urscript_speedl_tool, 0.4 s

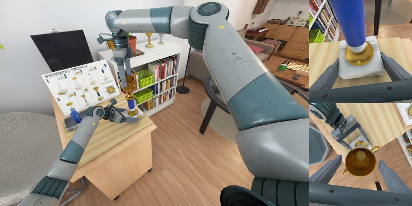R -148 332 571, 0 100 -1, 4 1 100, 102. L -156 607 563, 55 64 53, 70 0 -72, 100. Camera 636, 0 66 75, 100 0 0

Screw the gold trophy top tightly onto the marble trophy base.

speedl(in_tool([-0.001, 0.000, -0.006, 0.00, 0.00, -1.87]), a=5) # right
rq_move(51) # right
speedl(in_tool([0.000, 0.000, 0.000, 0.00, 0.00, 0.00]), a=5) # left
rq_move(76) # left
